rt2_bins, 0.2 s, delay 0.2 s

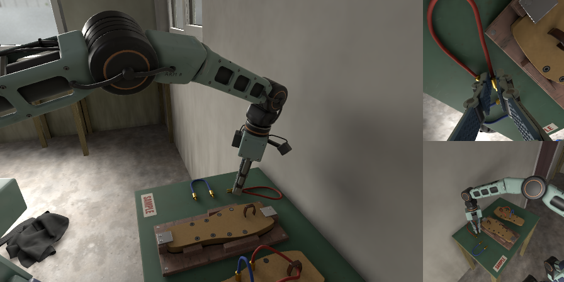R 576 320 807, -20 6 -98, -24 -97 -1, 11. Base. Camera 478 -281 1251, 3 90 -44, 100 -4 0

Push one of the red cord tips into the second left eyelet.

0 121 126 165 124 111 128 255 128 128 128
